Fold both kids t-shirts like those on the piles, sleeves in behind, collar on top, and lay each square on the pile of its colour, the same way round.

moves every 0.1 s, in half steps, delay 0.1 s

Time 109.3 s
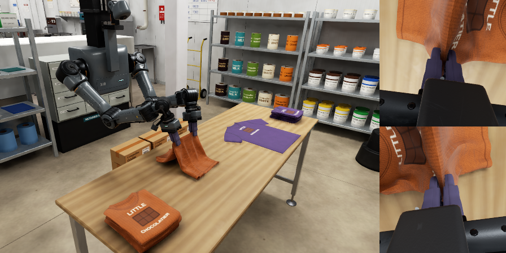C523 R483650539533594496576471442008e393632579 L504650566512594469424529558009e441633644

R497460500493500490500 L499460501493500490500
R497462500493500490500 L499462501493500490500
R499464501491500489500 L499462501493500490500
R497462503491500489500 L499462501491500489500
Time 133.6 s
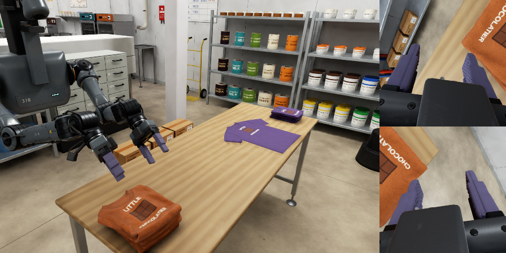C523 R443617419561563452517430431063e331614477 L470617450556563446429570508063e395616551

R457514525518520498504 L468514536495478517504
R458512523518520498500 L468514536496478516500
R457512522517520497500 L468514539496480516500
R455514526516520498500 L468512539495480517500
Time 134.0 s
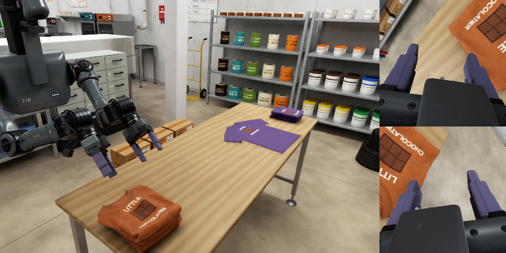C523 R434620424555568451503440420067e327621479 L463620458556568452421561493067e393622555

R455514526517520500504 L467514540496480518504
R457514525518520498500 L468514539496480518500
R457514525518522498500 L467514537495480517500
R455514526518522498500 L467514537495478517500
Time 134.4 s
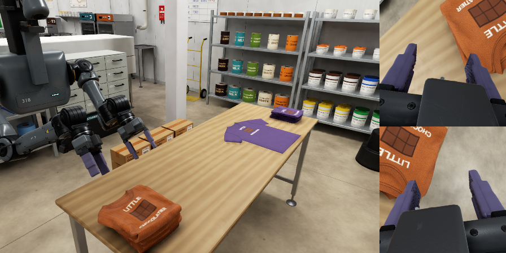C523 R424623430549573453489451413071e322627478 L455623467553573458416549478071e393627560

R455514526517520497504 L467514537495480517504
R458514523517520497500 L469512537495480517500
R462510522516518498500 L471512533497480517500
R476506513511512500500 L483508520499488510500
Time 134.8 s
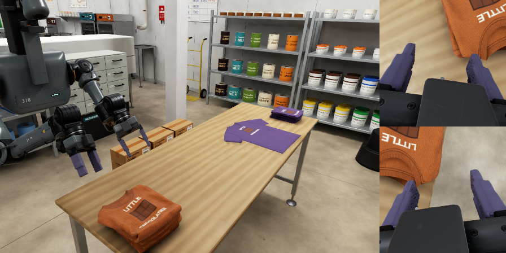C523 R414626436543578455474464411075e316630476 L448626476550578463415536462075e396630566

hold
Le490508504
hold
Le490510502
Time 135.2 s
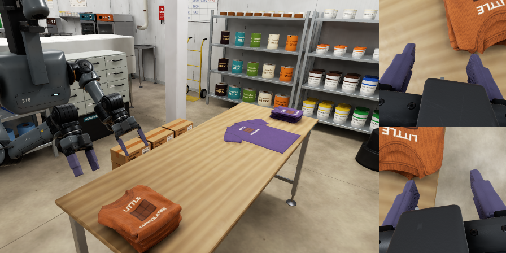C523 R411627438541580457469468410075e315631475 L446627478548580465415532457075e396631568

hold
Le490508499
L500498500
hold
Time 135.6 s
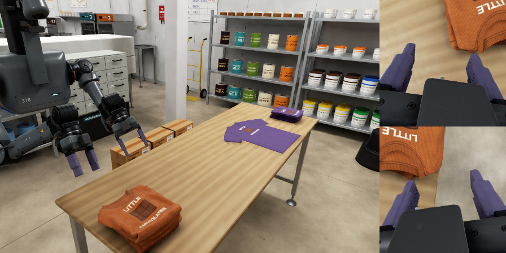C523 R411627438541580457469468410075e315631475 L446627478548580465415532457075e394633568

Re496510507
hold
Re497508509
R496502501501502499503 L497500503500498503503
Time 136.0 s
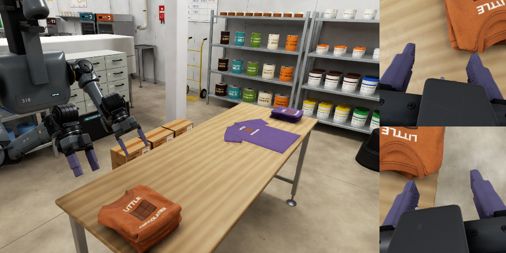C523 R411627438541580457469468411075e315632475 L446627478548580465415532458075e394633568

R480508512507510498500 L485506516497490509500
R469508517513516498500 L478510526496484513500
R479506513510510498500 L485508519497490509500e487512504
Le483508495
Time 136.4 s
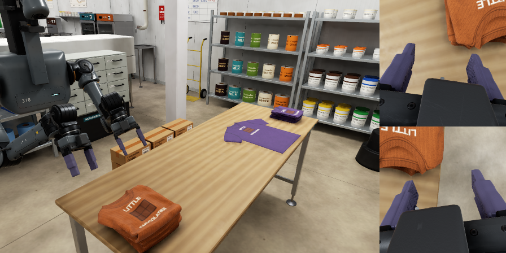C523 R407628440539582458462473411078e313634476 L443628481546582467417527451078e393635569

hold
Le489502489
hold
Le487500487
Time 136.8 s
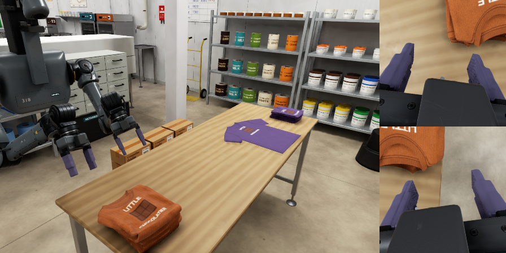C523 R406628441539583459461474411078e312634476 L442628482546583467417526450078e390636568

hold
Re502506510 Le491498489
hold
Re504506515
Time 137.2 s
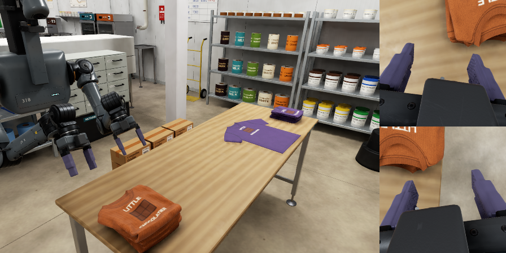C523 R406628441539583459461474411078e312635477 L442628482546583467417526450078e388636566

hold
Re507504515
hold
Re510500515 L499500501
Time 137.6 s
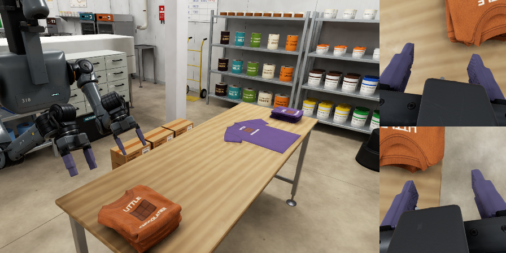C523 R406628441539582459461474411078e313636480 L442628482545583467417526450078e388636566

R489504506506506500500 L490502510497492506500
R473508516513514498500 L481508523496484513500
R475508515513514498500 L482510522497488511500
R489504506e506504514 L490504510
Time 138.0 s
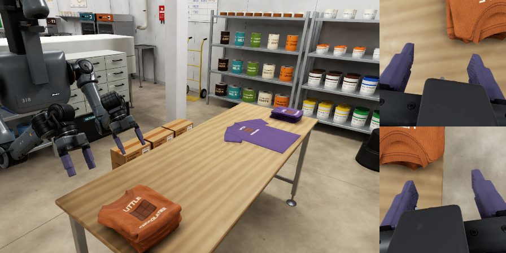C523 R404629442538584461457479412078e314637484 L440629484544584468419521445078e386637566

Re512500514
R497500503503504500503 L497500503500496503503
R479506510510512498500 L486506517497486511500
R469510517516518498505 L478510526495480517505e473510493
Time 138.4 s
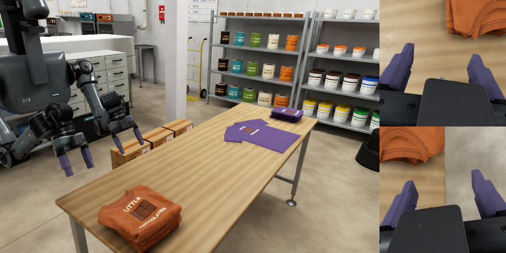C523 R402629443536585463453482414078e315638486 L439629486542585469420518442078e384638566

R471510519517520497500 L476510524495480517500e470510493
R475506515517522497507 L481508523496480516504
R476508513518522498500 L483508520495478517500
R482506510516516498500e505504521 L488504516495484514500
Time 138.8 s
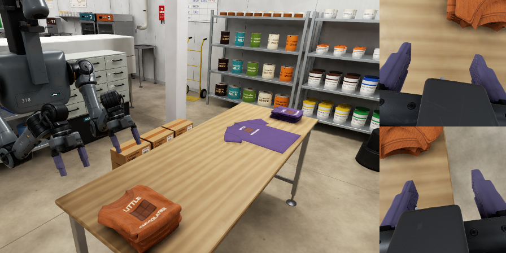C523 R395631447533589468440494420078e314641490 L434631492535589471429506430085e379641565

L493502507499492507500
R499500501
hold
hold
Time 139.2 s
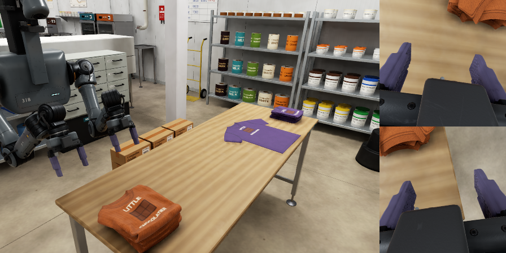C523 R393632448532591472434500425085e315641493 L432632494532591472434500425085e377641565

hold
hold
hold
B500500503
B500500515
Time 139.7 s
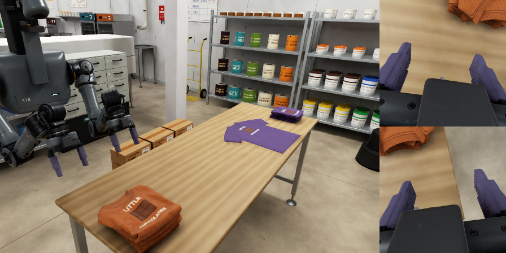C523 R393632448532591472434500425085e315641493 L432632494532591472434500425085e377641565

B500500531
B500500547
B500501558
B500500564
